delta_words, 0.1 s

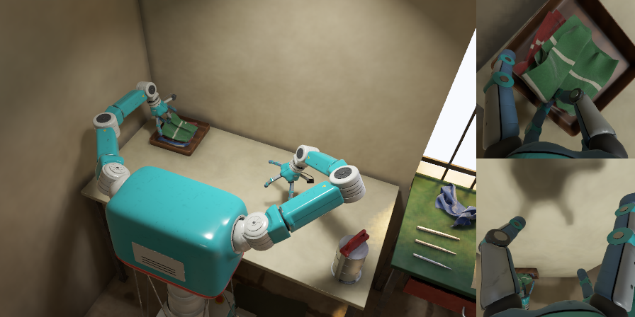R 165 1356 1208, -44 89 13, -81 -34 -47, 110, tips 0 -62 123, 96 0 108, 0 62 123, -96 0 108. L -335 1383 1624, 34 94 6, 86 -29 -41, 0, tips 0 2 121, 76 0 122, 0 -10 121, -75 0 122. Base. Camera 1460, 0 71 71, 100 0 0

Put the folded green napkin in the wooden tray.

R right 0 open 1t500500500i500500500m500500500r500500500 L left 3 down 4 away 2 tipnear 1t500481486i500500500m500526481r500500500 B500500500
